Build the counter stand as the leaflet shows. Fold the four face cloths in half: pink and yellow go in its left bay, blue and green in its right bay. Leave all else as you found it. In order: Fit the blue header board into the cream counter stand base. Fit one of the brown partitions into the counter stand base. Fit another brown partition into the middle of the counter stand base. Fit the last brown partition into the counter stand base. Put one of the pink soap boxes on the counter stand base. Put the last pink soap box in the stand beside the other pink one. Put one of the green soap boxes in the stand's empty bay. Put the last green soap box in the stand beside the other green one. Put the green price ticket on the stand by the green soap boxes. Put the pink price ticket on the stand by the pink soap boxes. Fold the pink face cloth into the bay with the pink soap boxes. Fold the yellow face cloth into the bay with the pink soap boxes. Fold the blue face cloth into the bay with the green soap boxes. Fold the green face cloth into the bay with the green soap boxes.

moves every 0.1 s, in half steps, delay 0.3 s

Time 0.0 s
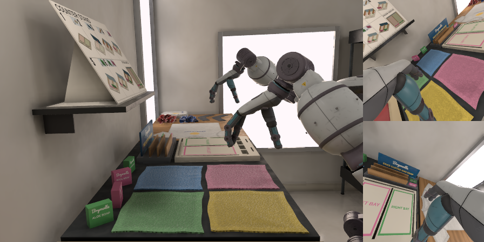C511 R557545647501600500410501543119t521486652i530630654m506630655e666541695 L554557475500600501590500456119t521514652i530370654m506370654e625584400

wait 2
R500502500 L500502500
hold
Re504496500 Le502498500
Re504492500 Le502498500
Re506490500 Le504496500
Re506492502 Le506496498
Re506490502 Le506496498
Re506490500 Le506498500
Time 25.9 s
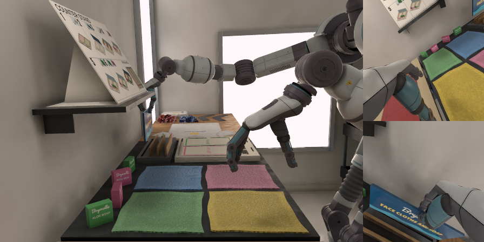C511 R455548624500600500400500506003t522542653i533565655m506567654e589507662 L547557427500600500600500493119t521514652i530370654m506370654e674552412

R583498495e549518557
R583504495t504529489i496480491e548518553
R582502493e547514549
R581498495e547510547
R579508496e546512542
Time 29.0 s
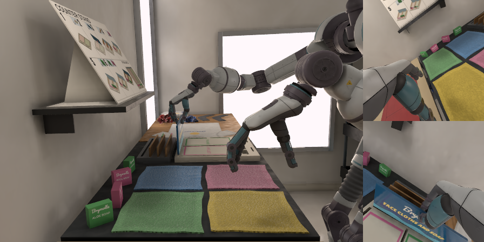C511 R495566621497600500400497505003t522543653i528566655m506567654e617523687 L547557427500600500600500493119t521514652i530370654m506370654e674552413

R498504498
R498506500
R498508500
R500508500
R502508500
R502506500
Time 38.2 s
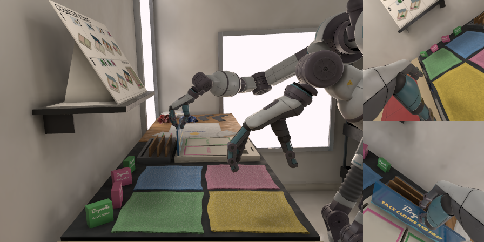C511 R494572621496600505400496505003t521544652i532567655m505567654e616525685 L547557427500600500600500493119t521514652i530370654m506370654e674552413

Rt502506498i502493497m500498499
R500510502t500499500i504500500m499500500
R502508500t500499500i501500500m500501500
R500502500i501501500
R500496500t500500499i501501500m500501500
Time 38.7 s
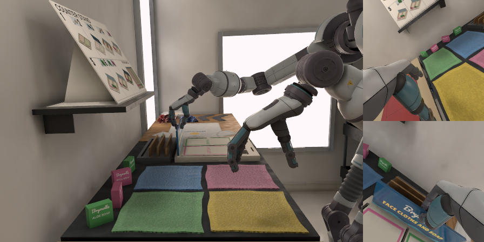C511 R495573621496600506400496505004t521543652i530567655m505568654e616526685 L547557427500600500600500493119t521514652i530370654m506370654e674552413

R500492500t500498500i501503500m500503500
Rt500494500i501508500m500507500
R500496498t500494501i500509499
Rt500497501i499505499m501504500
R500500500t500501501
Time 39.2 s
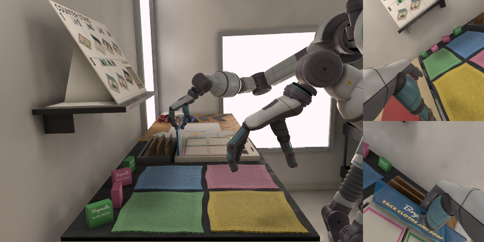C511 R495572621496600506400496505010t521540652i531571655m505571654e616525685 L547557427500600500600500493119t521514652i530370654m506370654e674552412

Ri499500500
Rt501503500
hold
R500498500
R500492500e496490503
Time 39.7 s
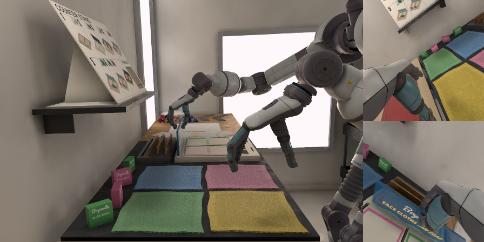C511 R495572621496600506400496505018t521538653i530577655m506576654e616525685 L547557427500600500600500493119t521514652i530370654m506370654e674552412

R500482500
R498472500
R498466500
R496462499
R487464497500500498500
R472466494499500496500
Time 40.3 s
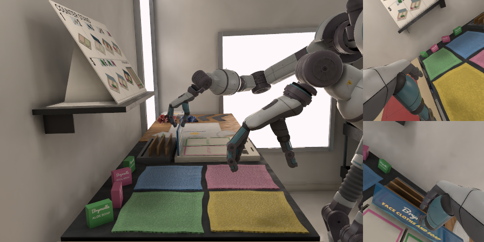C511 R494568621496600506400496505018t522539653i530577655m506577654e615523686 L547557427500600500600500493119t521514652i530370654m506370654e674552413

R450474488497500495500
R433486481497500495500
R422500480496502493500e441484443
R420502480496502493500
R420502480497502495500
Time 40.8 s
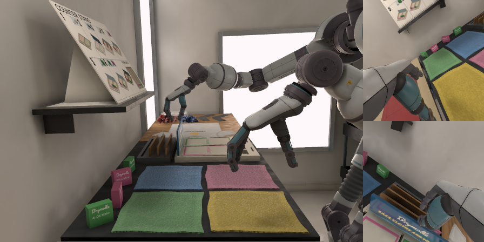C511 R487560619499600504400499505018t522539653i530577655m506577654e607520680 L547557427500600500600500493119t521514652i530370654m506370654e674552413

R422506480497502495500
R431518482497502496500
R446534487498502498500
R465552491498500498500
R483556497
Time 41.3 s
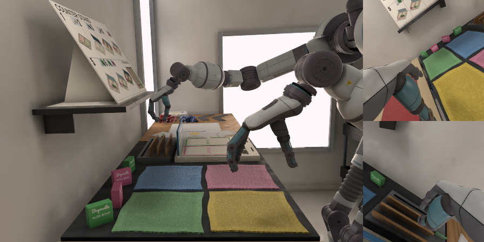C511 R468561614506600501400506506018t522539653i530577655m506577654e592515662 L547557427500600500600500493119t521514652i530370654m506370654e674552412

R494558499500500502500
R500560502e507520494
R500554500e505516495
R498540502
R500526500
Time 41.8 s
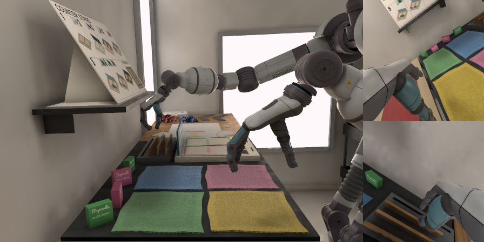C511 R462573612508600499400508506018t522539653i530577655m506577654e590519655 L547557427500600500600500493119t521514652i530370654m506370654e674552413

R500512500
hold
hold
hold
R500506500
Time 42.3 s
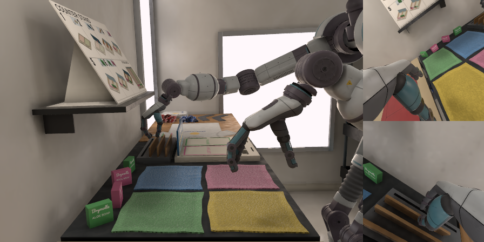C511 R461581612507600500400507506018t522539653i530577655m506577654e591521654 L547557427500600500600500493119t521514652i530370654m506370654e674552412

R500510500
R500516500
R500518500
R500520498
R500520498
R498520498
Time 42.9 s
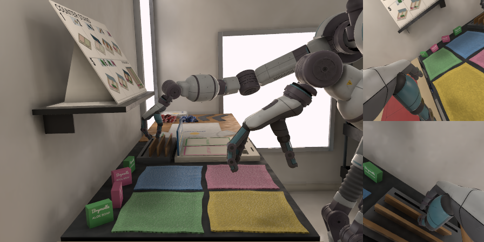C511 R462583613507600500400507506018t522539653i530577655m506577654e591522654 L547557427500600500600500493119t521514652i530370654m506370654e674552413

R498520500
R498516500
R500512502
hold
hold
